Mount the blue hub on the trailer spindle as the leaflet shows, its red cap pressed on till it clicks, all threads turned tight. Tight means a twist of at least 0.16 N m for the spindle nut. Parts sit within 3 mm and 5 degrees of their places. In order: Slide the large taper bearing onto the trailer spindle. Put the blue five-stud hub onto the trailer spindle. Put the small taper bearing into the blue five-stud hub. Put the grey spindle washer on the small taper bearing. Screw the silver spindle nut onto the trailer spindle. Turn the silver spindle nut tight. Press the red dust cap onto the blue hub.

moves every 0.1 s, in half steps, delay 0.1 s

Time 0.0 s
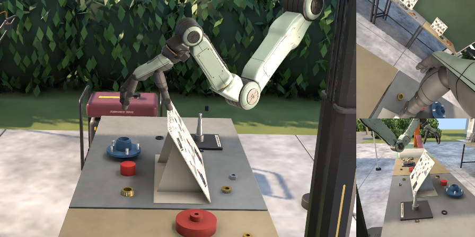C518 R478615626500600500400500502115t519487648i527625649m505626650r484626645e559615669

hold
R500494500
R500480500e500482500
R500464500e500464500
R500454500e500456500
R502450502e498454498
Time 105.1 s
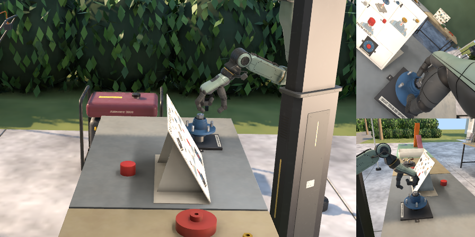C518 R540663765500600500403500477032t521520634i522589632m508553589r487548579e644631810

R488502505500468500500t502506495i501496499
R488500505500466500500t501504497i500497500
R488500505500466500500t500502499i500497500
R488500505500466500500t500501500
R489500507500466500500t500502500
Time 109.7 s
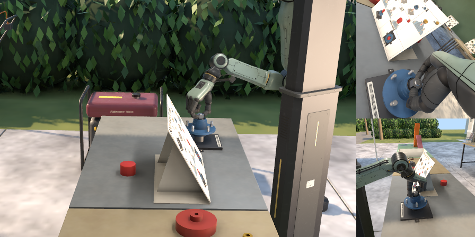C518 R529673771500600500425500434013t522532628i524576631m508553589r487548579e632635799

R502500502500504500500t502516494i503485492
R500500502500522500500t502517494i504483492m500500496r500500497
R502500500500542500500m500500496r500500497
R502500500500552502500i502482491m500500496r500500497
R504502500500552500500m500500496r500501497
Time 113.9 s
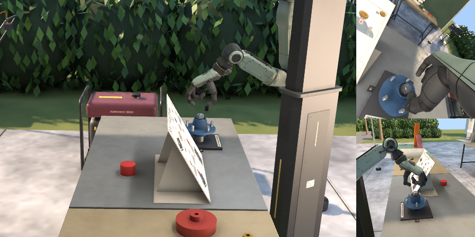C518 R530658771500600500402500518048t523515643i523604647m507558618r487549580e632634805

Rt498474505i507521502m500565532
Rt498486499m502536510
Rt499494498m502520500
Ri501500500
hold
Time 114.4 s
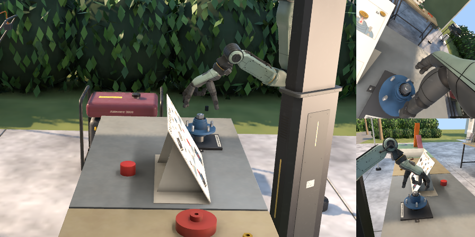C518 R530658771500600500402500518115t520487647i530625649m508624650r487549580e632634805

hold
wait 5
R484492495499494506500t499507502i500497501m500498500
R463484489497488510500t499511502i500493501m500495500
R440476481495482514500t500513501i500490500m500491500
R423470473496478518500t500512500i500490500m500490500
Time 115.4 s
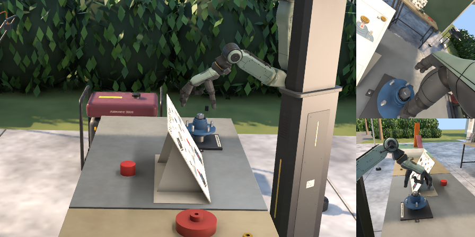C518 R525656770495600499401495512106t519495649i531619651m508622650r487549580e629635803

R413466467494474519500t500510499i500491499m500490500
R411466464489470517500t500504500i500490500m500490500
R412466459487468513500t500505500i500495500m500490500
R416466457489468509500i500495500m500495500
R420468457488468505500t500501500i500499500m501500500
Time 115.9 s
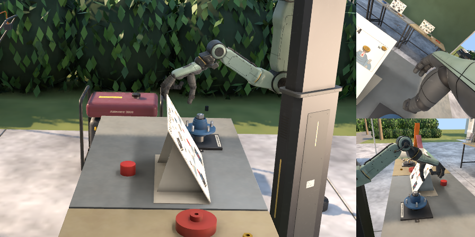C518 R500647759483598488403482485079t520507649i530605650m508605650r487549580e610635796

R424472454486466499500t500506500i500496500m500498500r500500499
R432476454485466493500t500501500i500499500m500498500r500499500
R440478453485468491500t500503500i500498500
R446480453487468489500t500498500i500501500r500500501
R448482452489468487500
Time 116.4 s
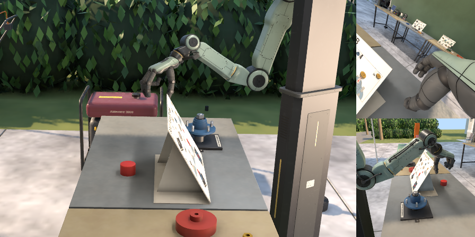C518 R482640746494596472411482458072t520511649i530602650m508603650r487548580e583630792

R447482450487470487500
R449482444487470485500
R453482440489472487500
R454484438491474489500
R458486433491478491500
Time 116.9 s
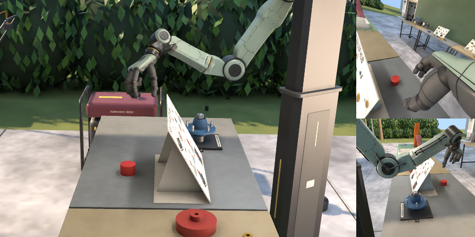C518 R468635731516592464424487436074t520510649i530603650m508603650r487548580e557615788

R462486429491482493500
R463488423494484495500
R466490411496490496500
R471492402498496498500
R477502402
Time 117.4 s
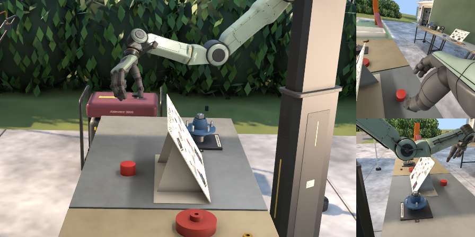C518 R458632710528588462434488426075t520510649i530603650m508603650r487548580e540597777

R482512411
R489522441
R494528472
R499520492
R502508498
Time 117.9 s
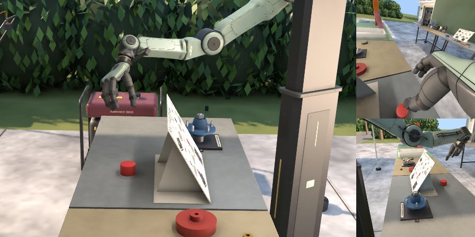C518 R454636694528588462434488426075t520510649i530603650m508603650r487548580e536588769

hold
hold
hold
R500506500e500506500
R500516502e500518500
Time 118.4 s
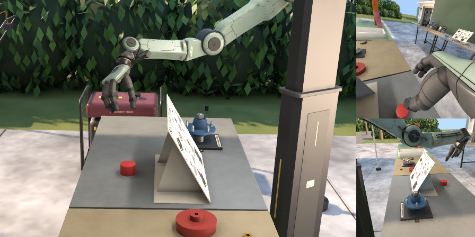C518 R454637693527588462434488426075t520510649i530603650m508603650r487548580e536589769

R500528502e500530500
R500538500e500538500
R500546500e500540500
R500548500e500538500
R500544500e500538500
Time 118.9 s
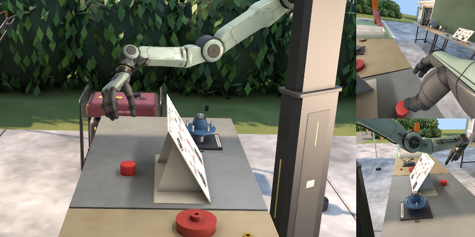C518 R454647693527588462434488426075t520510649i530603650m508603650r487548580e536599769

R500538500e500540500
R500538500e500540500
R500540500e500540500
R500542500e500542500
R502542500e500544500
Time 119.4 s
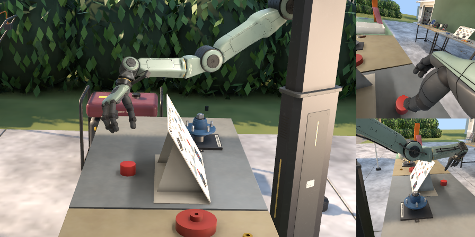C518 R454659693527588462434488426075t520510649i530603650m508603650r487548580e536610769

R502540500e500542500
R500536500e500540500
R500538500e500540500
R500538500e500540500
R500540500e500540500
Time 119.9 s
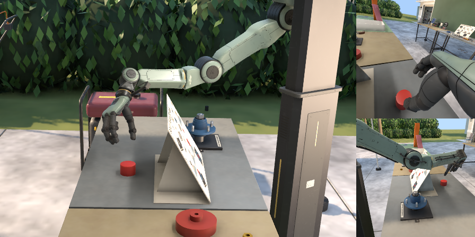C518 R454670693527588462434488426075t520510649i530603650m508603650r487548580e536622769

R500540500e500542500
R500540502e500544500
R500534502e500544500
R500524500e500536500
R502512500e500520500
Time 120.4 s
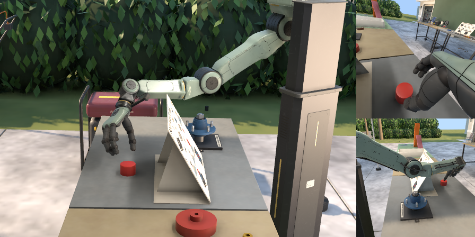C518 R454681694527588462434488426075t520510649i530603650m508603650r487548580e536633769

hold
hold
R500500500
hold
hold
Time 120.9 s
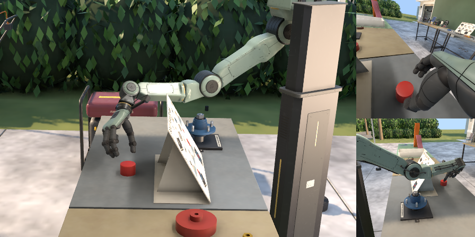C518 R454681693527588462434488426075t520510649i530603650m508603650r487548580e536634769

R504512496
R509528489
R515540483
R514542481
R512540481t500504500i500496500m500496500
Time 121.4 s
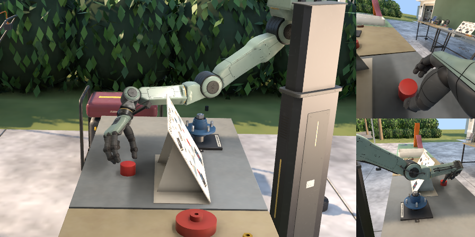C518 R456689690527588462434488426075t520510649i530603650m508603650r487548580e537634768

R511534485t500507500i500493500m500493500
R507520491t500510500i500490500m500490500
R504508498t500511500i500489500m500490500
Rt500510500i500489500m500489500
R500500500t500497500i500501500m500493500
